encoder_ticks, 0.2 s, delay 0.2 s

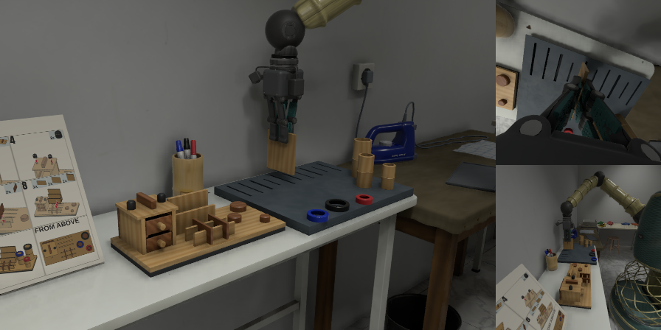R joints 132 24 40 106 -55 -57 57, 716 -99 130, 0 0 -100, -6 -100 0, 4. Torso joints 410. Camera 21 766 377, 65 -71 -28, -73 -68 2
3546,2324,2502,3254,1418,1400,2699,4,410

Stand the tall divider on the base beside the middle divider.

3511,2270,2588,3231,1409,1365,2526,0,410
